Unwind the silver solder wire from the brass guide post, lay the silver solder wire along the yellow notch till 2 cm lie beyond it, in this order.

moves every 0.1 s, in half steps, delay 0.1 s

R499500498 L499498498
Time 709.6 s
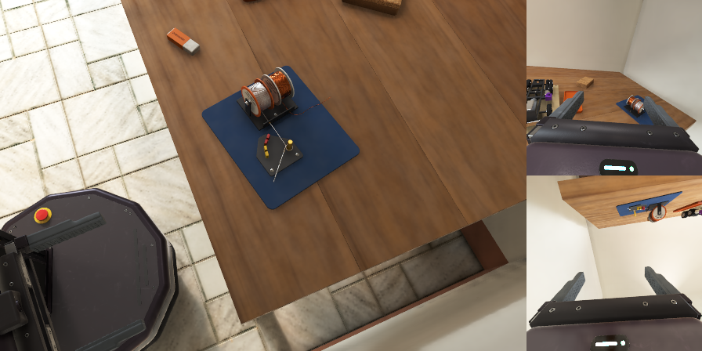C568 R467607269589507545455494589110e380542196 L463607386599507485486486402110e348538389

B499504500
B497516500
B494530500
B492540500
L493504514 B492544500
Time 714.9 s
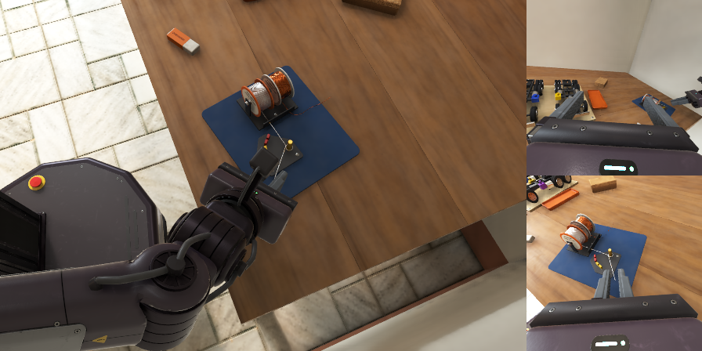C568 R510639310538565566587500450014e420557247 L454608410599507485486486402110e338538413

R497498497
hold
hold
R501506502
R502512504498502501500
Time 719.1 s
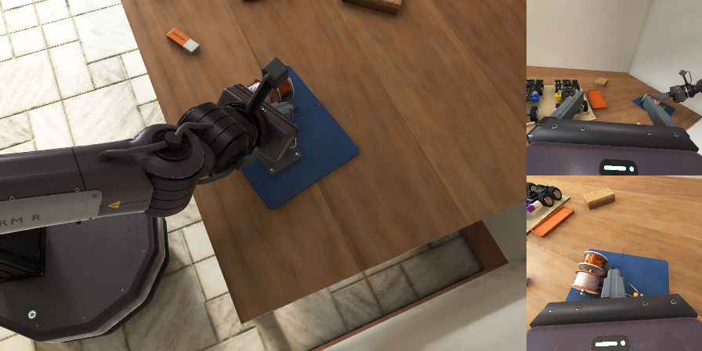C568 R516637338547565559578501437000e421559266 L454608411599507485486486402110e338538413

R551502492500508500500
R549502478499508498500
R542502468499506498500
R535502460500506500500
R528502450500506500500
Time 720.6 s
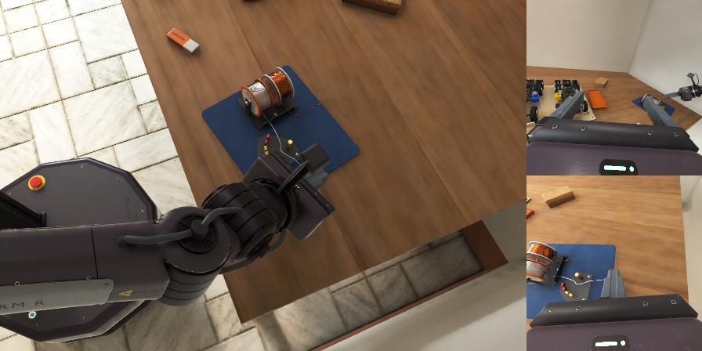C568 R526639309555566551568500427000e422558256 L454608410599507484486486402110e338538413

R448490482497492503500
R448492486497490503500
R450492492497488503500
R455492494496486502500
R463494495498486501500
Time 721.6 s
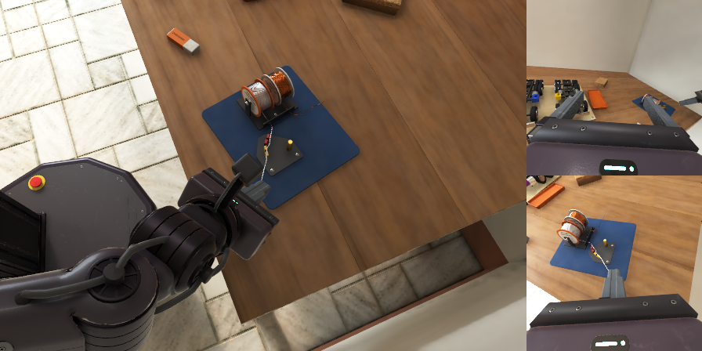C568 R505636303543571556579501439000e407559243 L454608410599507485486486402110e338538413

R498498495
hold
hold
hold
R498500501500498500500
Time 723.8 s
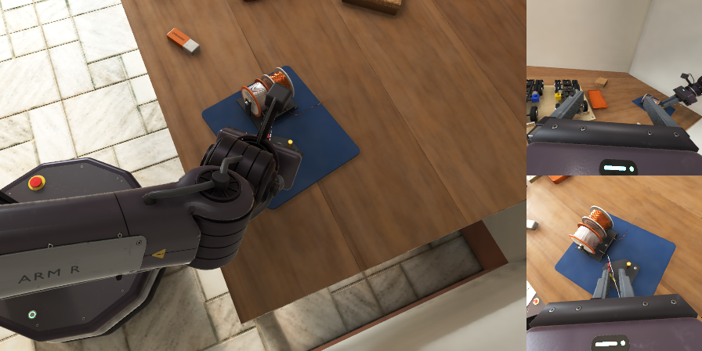C568 R508643323520581555594500466016e430555257 L454608410599507485486486402110e338538413

hold
hold
hold
R499498498502502499500
R500498500504510498500
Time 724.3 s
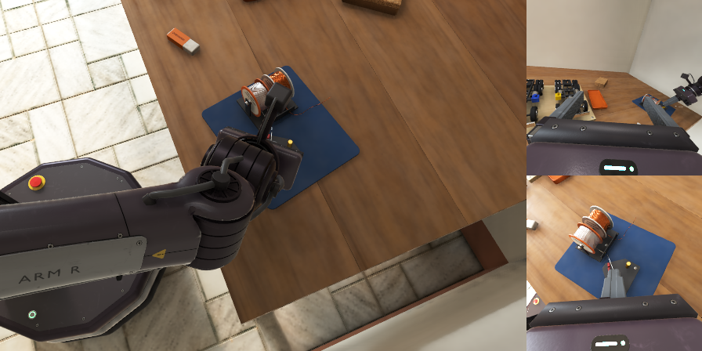C568 R508643323520581555594500466000e431555257 L454608411599507485486486402110e338538413

R502498499506520499500
R502498499507526497500
R503496501506530495500
R502496499506530495500
R504498500508530494500
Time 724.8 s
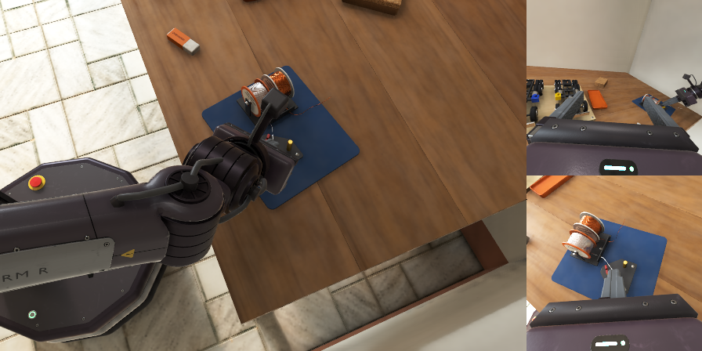C568 R509642323532578554586500448000e422558256 L454608410599507484486486402110e338538413

R504498500508532494500
R502498499506532495500
R502498499506530493500
R504498498506530493500
R504498498506530493500
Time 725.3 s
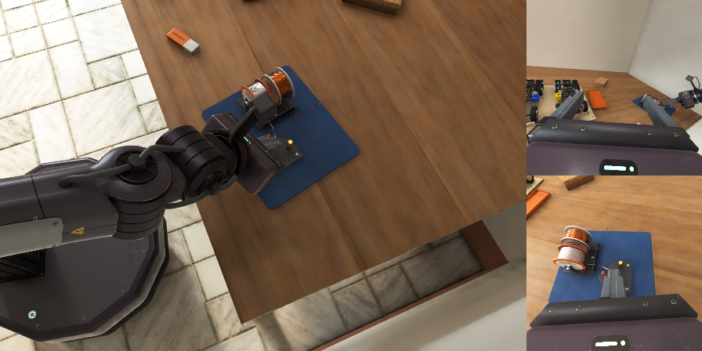C568 R510642323551572547567500426000e411561259 L454608410599507485486486402110e338538413

R504498498505532491500
R501498497505532491500
R501498497505530491500
R501500497503530492500
R504498498503530492500
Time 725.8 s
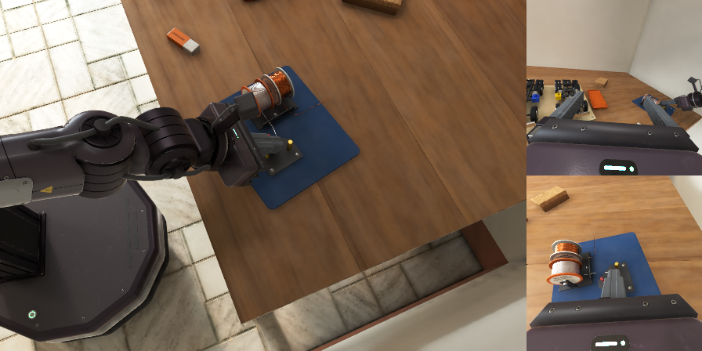C568 R511642324567566534545501411000e404562267 L454608411599507485486486402110e338538413

R501498497503528492500
R501500497501522493500
R499502498
R499500498500504500500
R499502498
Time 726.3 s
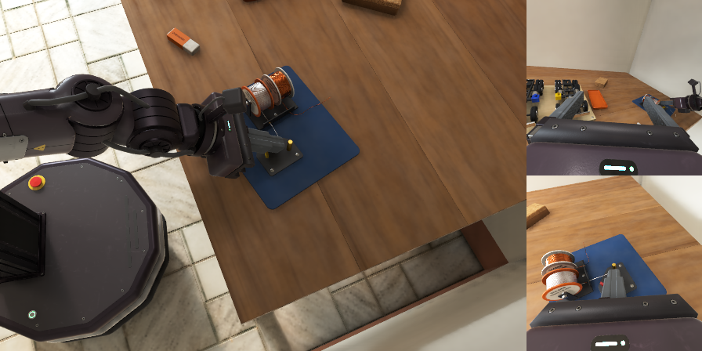C568 R512642324577561518522500403000e403562276 L454608411599507485486486402110e338538413

R499502498
R499502498
hold
hold
hold
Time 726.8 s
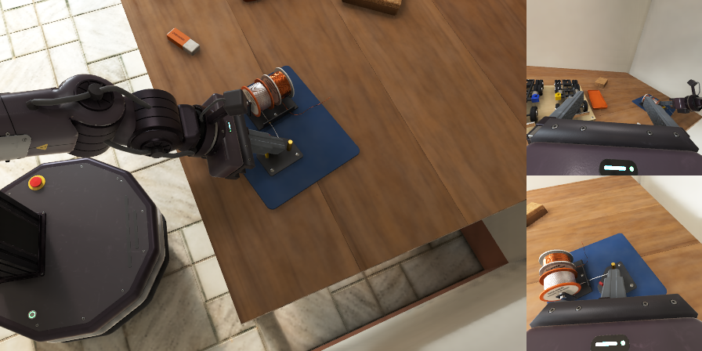C568 R512643323577561517522500402000e403561276 L454608411599507484486486402110e338538413

R497502499
R497504499
R499504498
R499504498
R499504498
R497504499
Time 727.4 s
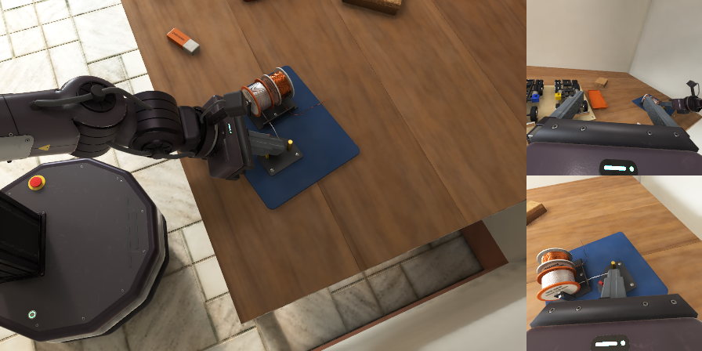C568 R512644323577562517522500402000e404561277 L454608411599507485486486402110e338538413

hold
hold
R499498498
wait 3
R499498498499498498512
hold
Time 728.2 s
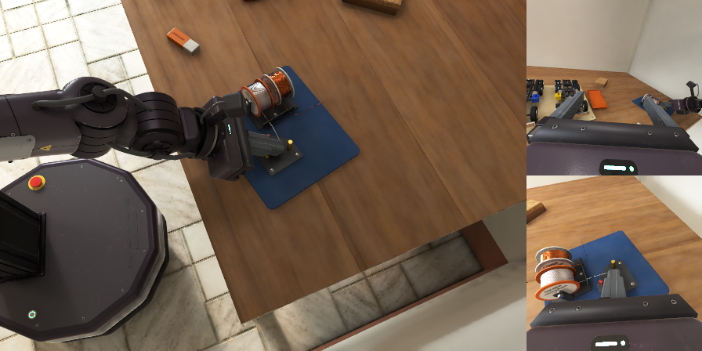C568 R512645324577561517522500402000e404561277 L454608411599507485486486402110e338538413

R499500498500500500500
hold
R499498498
hold
R497496499
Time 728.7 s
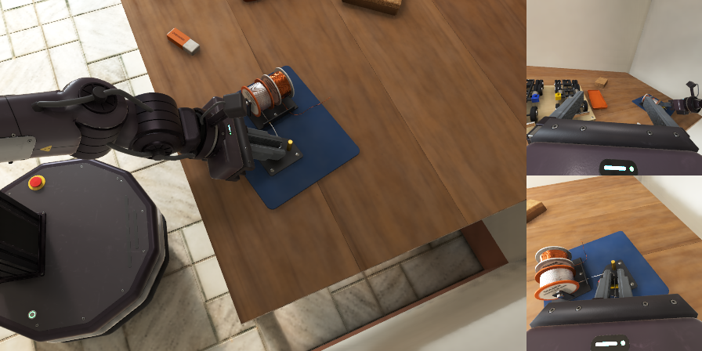C568 R512645323577561517522500402012e404561277 L454608410599507484486486402110e338538413

R497486497
R496474495
R490460493
R489446490500498500500
R486440480499496503500
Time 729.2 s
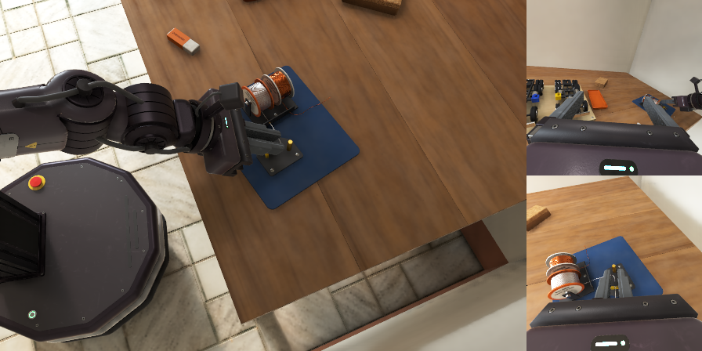C568 R510638323577561518522500403012e400562275 L454608411599507484486486402110e338538413

R483438473499494503500e457500469
R483446473499492503500e462500469
R486458474499492503500e473500470
R493474484501494502500
hold
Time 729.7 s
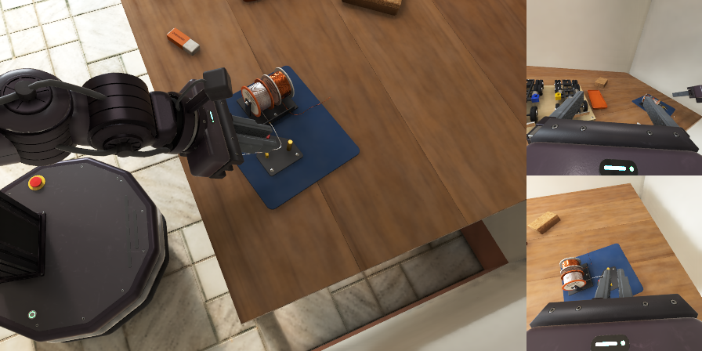C568 R507624317574564522529499404012e389562266 L454608410599507484486486402110e338538413

R499500498500500500500
hold
hold
hold
hold
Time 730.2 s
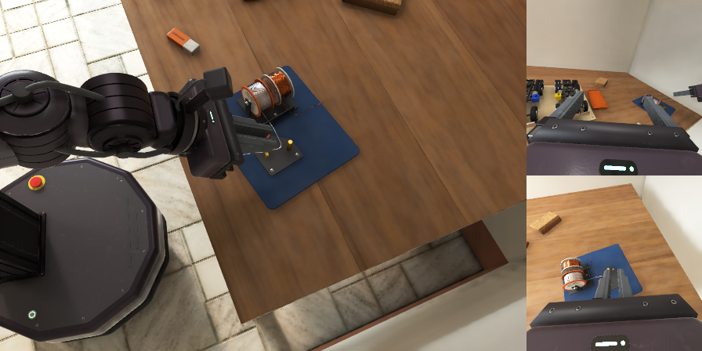C568 R507624317574564522529500404012e389562266 L454608411599507484486486402110e338538413

hold
hold
hold
hold
hold
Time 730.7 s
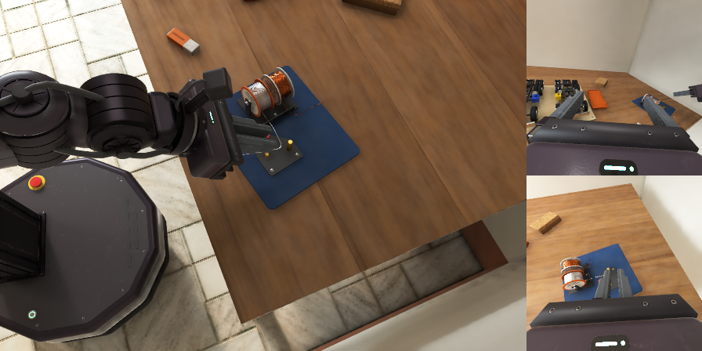C568 R507624317574564522529500404012e389562266 L454608411599507484486486402110e338538413

done
